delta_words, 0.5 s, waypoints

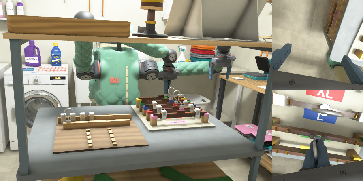R 200 369 1385, 0 100 1, -77 0 -63, 4. L 541 292 1504, 0 100 0, -97 0 -26, 110. Base. Camera 500, 1 26 97, 100 -5 0

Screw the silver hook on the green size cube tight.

R left 1 cw 60 close 4 L right 0 B500500500
